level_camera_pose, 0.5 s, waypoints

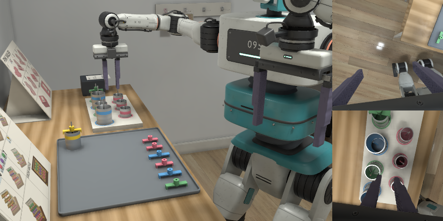R -219 418 1406, -1 100 1, 96 0 28, 32. L 243 295 682, 0 100 0, -65 0 76, 128. Base. Camera 1351, 0 35 94, 100 1 0
R445604601499600501596500528032 L561574421500600500435500576128 B500500500

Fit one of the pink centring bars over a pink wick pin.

R472613560500600500596500528032
